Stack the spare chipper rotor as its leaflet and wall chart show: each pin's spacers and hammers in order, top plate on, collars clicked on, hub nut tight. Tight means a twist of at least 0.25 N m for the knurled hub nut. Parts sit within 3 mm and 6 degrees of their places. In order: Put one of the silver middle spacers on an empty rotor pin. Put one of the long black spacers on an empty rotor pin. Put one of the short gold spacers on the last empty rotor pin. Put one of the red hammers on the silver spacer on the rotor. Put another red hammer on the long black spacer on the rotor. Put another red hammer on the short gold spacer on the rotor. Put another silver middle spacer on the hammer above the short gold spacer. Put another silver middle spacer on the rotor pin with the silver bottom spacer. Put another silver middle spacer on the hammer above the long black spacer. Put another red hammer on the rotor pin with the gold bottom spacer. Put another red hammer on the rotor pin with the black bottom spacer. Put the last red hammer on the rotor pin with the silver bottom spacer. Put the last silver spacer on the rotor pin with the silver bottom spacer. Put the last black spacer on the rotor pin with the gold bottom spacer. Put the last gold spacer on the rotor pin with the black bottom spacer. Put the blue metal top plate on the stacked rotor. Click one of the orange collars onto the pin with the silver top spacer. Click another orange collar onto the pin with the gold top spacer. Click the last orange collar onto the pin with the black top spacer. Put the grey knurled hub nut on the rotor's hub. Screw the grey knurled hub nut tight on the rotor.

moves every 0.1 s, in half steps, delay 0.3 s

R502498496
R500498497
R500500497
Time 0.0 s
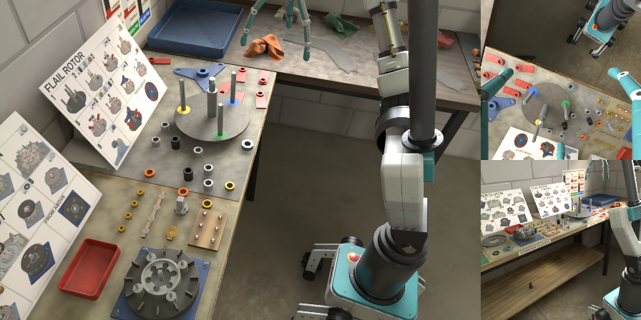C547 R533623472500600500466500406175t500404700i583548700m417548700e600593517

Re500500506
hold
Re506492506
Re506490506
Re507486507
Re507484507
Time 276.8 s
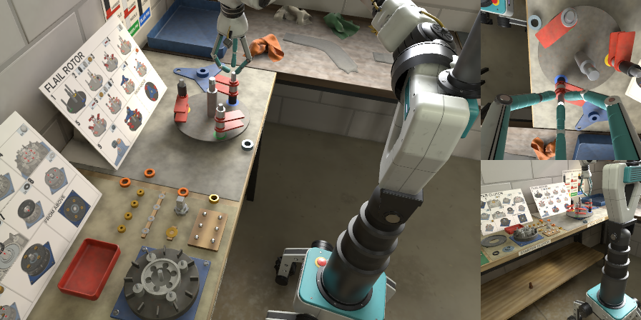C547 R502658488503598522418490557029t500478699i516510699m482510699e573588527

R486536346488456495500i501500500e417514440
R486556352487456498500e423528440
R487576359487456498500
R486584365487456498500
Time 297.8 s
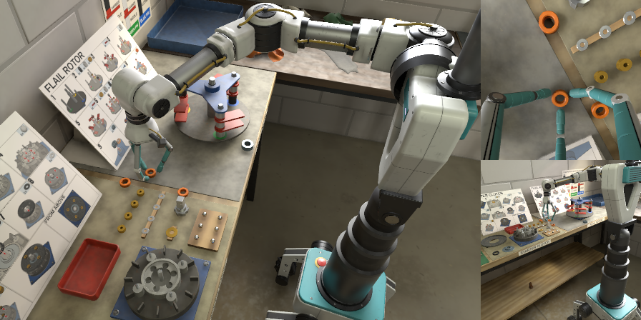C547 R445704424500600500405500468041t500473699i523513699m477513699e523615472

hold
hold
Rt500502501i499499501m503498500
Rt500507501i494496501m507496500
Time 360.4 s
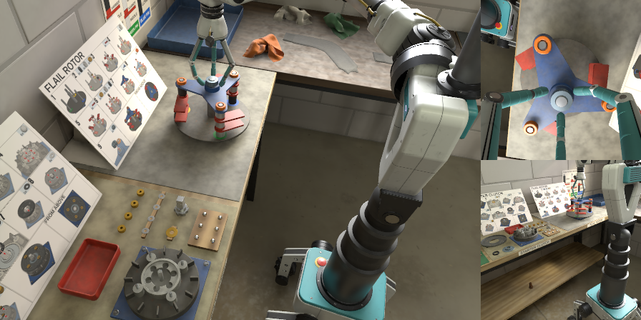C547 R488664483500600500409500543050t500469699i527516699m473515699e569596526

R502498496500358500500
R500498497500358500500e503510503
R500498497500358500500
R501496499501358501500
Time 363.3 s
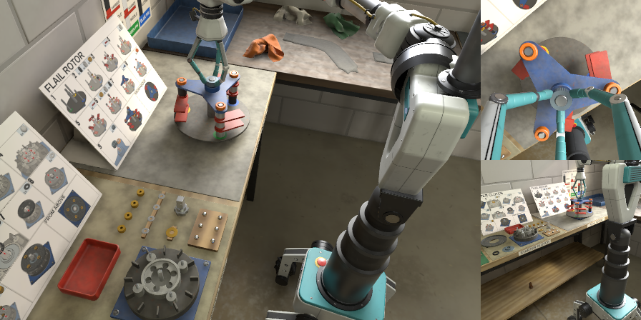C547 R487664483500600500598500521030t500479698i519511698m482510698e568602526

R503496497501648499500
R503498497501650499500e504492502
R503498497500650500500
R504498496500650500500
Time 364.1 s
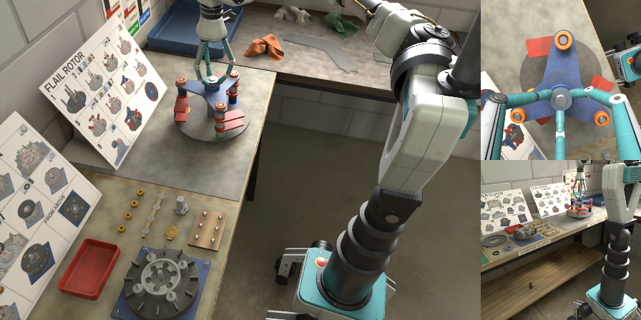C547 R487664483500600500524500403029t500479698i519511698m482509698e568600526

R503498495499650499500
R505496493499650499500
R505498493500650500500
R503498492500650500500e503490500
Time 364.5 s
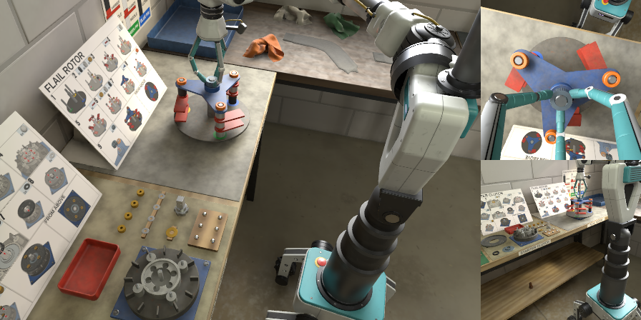C547 R487664483499600500440500420029t500479698i519511698m482510698e568599526

R503498492500650500500e501488499
R502496493500650500500e501488499
R500498492500650500500t500526491i463481483m532479484
R500498492500646500500i461482483m530478485
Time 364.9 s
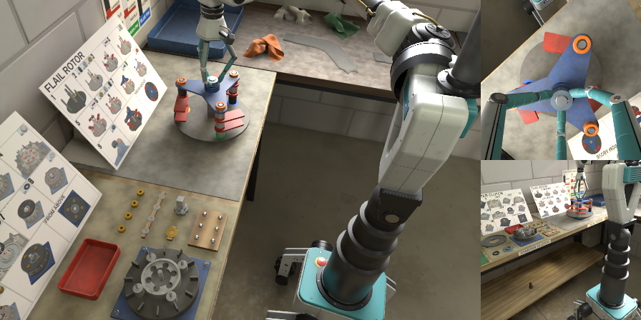C547 R487664484500600500400500496030t500479698i520510699m483511698e569597526

R498498491500626500500i459484483m528476485
R498498491500602500500i458486483m526475486
R496498493500582500500i457488483m525474486
R499498496500574500500i457490482m526470484e501486499
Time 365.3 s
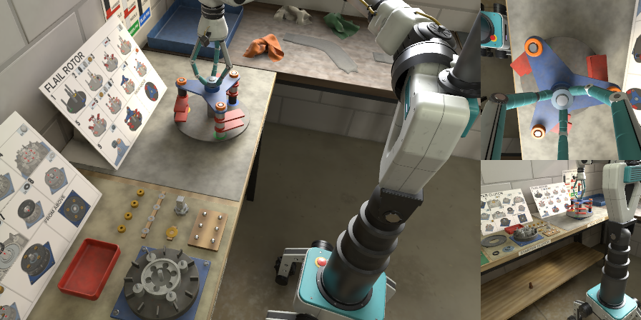C547 R488664484500600500433500574030t500479698i523507699m487513698e569595526

R502498496500572500500i458494483m525466483
R500496497500572500500i457498483m522462483
R500496497500572500500t501525491i456501483m520460483
R500496497500574500500t501525491i455503483m519458483
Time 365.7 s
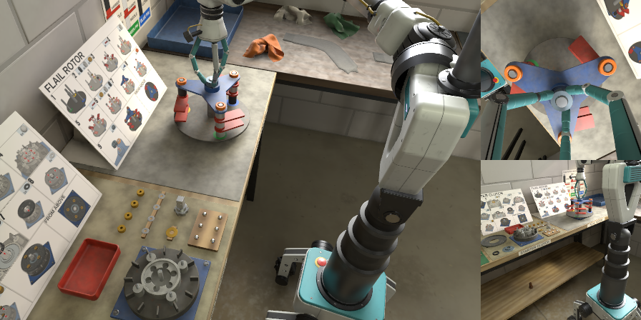C547 R488664483500600500481500598029t500481697i522502698m489518698e568594525

R503496497501574501500t501525491i455504484m519456483
R503496497501570501500t501525491i455506484m517454482
R504496499500550500500t501525491i454509484
R503496500500528500500t501524491
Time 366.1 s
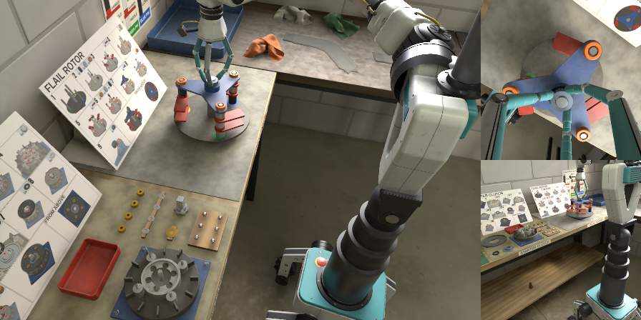C547 R487664483501600500522500598029t500481697i521501698m490519698e568593525

Rt502524491
Rt502524491
Rt502524492
Rt502524492
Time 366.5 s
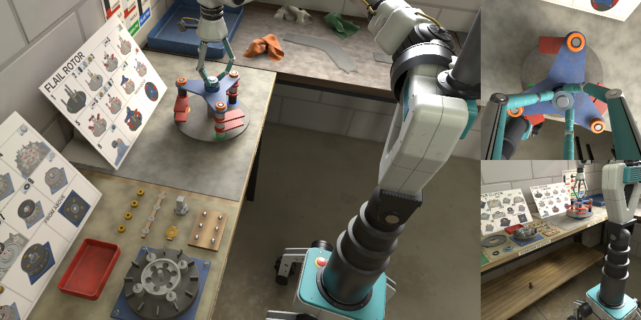C547 R488664482500600499550500586030t500481697i523497697m495521697e569593525

Rt501512496i476500493m510477493
Rt500500499i500500501m500500501
R501494501t500499500i501500500m500501500
R500494500t500499500i501502500m498501500
R500486500i501503500m498500500
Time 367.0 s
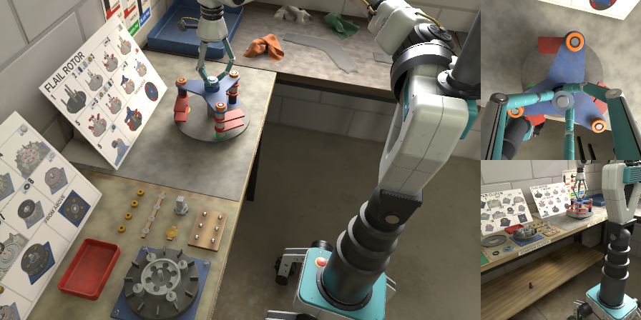C547 R488664482500600499551500586030t500481697i523497697m495521697e569593526

R501468499t500499500i502503500m497501500e503482497
R501440499t500491501i507511501m486500501
R502408496t500482501i509517501m478500502
R502388496t500480501i511518501m476501502
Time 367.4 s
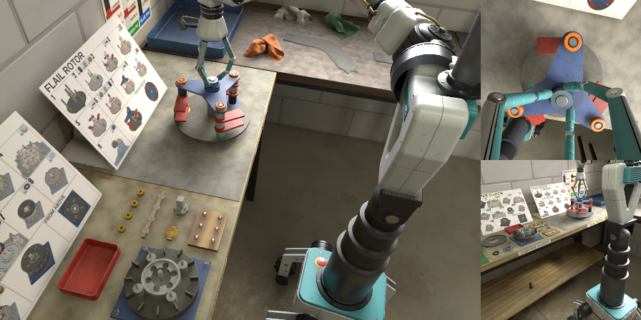C547 R488664483500600500552500585036t500477698i525497698m493523697e569592525

R500378494t500483501i512515501m479504501
R502388496t500485501i513512501m482505501
R502410496t500484500i514510500m483507500
R502440496t500483500i514509500m484507500e502474490
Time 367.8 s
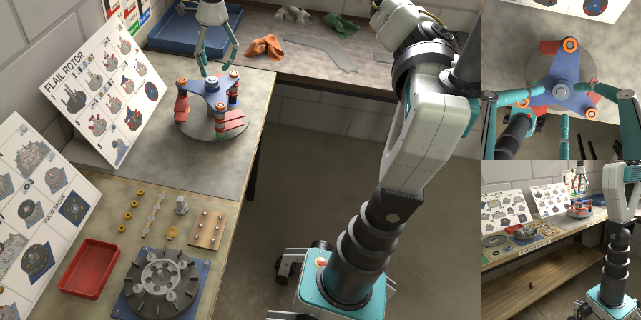C547 R488651483500600500552500585065t500458699i535515699m471523699e569586524

Rt500483500i515509500m485508500
Rt500486500i514508500m486507500
R501494499t500493500
hold
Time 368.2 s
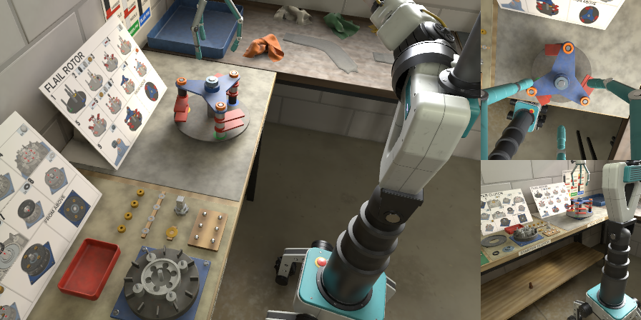C547 R487635483500600500552500585111t500436700i553530700m447531700e569580522

Ri501501500
hold
hold
hold
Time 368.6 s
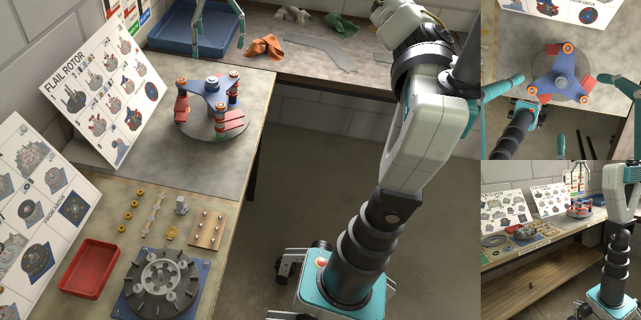C547 R488633483500600500552500585140t500423700i566538700m434538700e569579521

hold
hold
hold
hold
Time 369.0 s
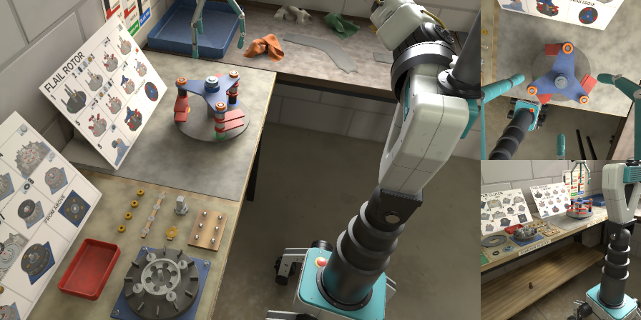C547 R487633483500600500552500585140t500423700i566538700m434538700e569579521

hold
hold
hold
hold
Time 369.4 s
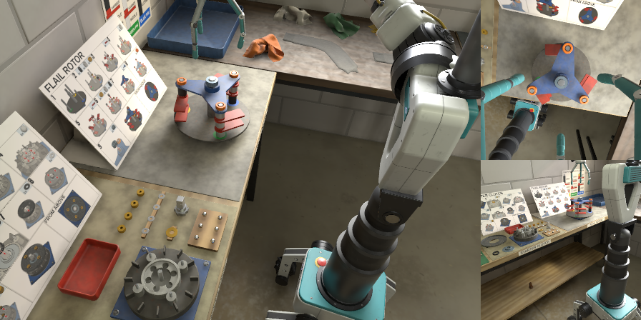C547 R487633483500600500552500585140t500423700i566538700m434538700e569579521

done
